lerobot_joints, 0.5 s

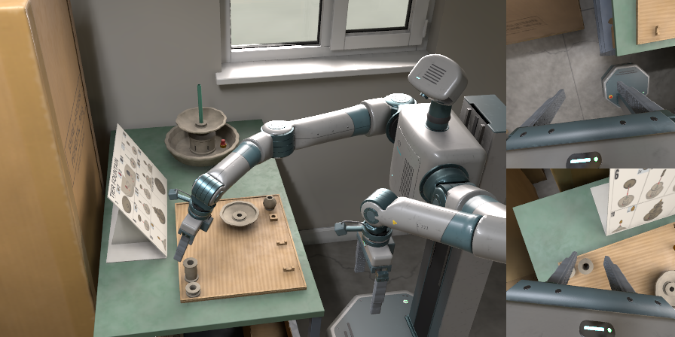R joints 89 -9 -85 44 -114 88 79, 802 71 117, 31 -14 -94, -44 -90 -1, 66. L joints 0 117 11 139 116 -77 49, 346 393 233, 0 0 -100, 0 -100 0, 128. Torso joints 642. Base. Camera 756 1366 1321, -10 -81 -58, -99 12 0
{"right_j1.pos": 88.5, "right_j2.pos": -8.7, "right_j3.pos": -84.7, "right_j4.pos": 44.1, "right_j5.pos": -114.4, "right_j6.pos": 88.3, "right_j7.pos": 78.7, "right_grip.pos": 52, "left_j1.pos": 0.3, "left_j2.pos": 116.8, "left_j3.pos": 11.1, "left_j4.pos": 139.2, "left_j5.pos": 115.9, "left_j6.pos": -77.0, "left_j7.pos": 48.8, "left_grip.pos": 100, "t1.pos": 641.8, "forward.pos": 0.0, "left.pos": 0.0, "turn_left.pos": 0.0}

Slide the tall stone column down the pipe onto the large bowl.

{"right_j1.pos": 87.7, "right_j2.pos": -9.8, "right_j3.pos": -85.2, "right_j4.pos": 45.8, "right_j5.pos": -114.9, "right_j6.pos": 88.5, "right_j7.pos": 81.1, "right_grip.pos": 52, "left_j1.pos": 0.3, "left_j2.pos": 116.7, "left_j3.pos": 11.1, "left_j4.pos": 139.1, "left_j5.pos": 115.9, "left_j6.pos": -77.0, "left_j7.pos": 48.8, "left_grip.pos": 100, "t1.pos": 641.8, "forward.pos": 0.0, "left.pos": -0.2, "turn_left.pos": 0.0}
